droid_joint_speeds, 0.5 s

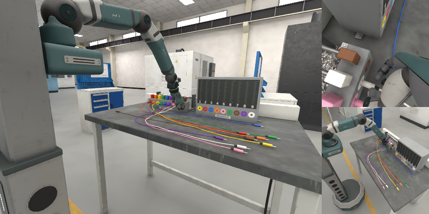R joints 8 72 71 14 104, 743 -61 49, 51 52 -68, -6 -77 -63, 12, tips 17 28 107, 17 66 108, 7 44 74. Torso joints 820. Base. Camera -201 -573 260, 81 56 -20, 57 -82 0

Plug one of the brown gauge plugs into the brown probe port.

[-0.01, -0.40, 0.73, -0.38, -0.16, 0.88, 0.000, 0.000, 0.000, 0.000, 0.000, 0.000, 0.000, 0.000, 0.000, 0.000, 0.000, 0.000, 0.000]
